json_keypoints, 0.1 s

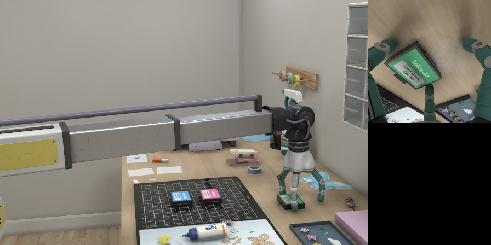R 245 -924 16, -4 -2 -100, -88 -47 5, 111, tips 0 -64 146, 55 32 147, -55 32 147. Camera -968 -439 548, 97 -12 -22, -13 -99 -3
{"arm": {"points": [250.2, -921.9, 135.6, 303.0, -893.1, 12.7, 186.9, -954.4, 18.8], "thumb": [0.0, -64.0, 146.0], "index": [55.0, 31.7, 147.0], "middle": [-55.1, 31.9, 147.1]}}

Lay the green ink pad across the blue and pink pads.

{"arm": {"points": [253.9, -920.8, 134.9, 300.7, -894.6, 10.7, 190.4, -953.3, 19.9], "thumb": [0.0, -64.5, 146.7], "index": [55.4, 31.8, 147.0], "middle": [-43.1, 24.9, 148.1]}}
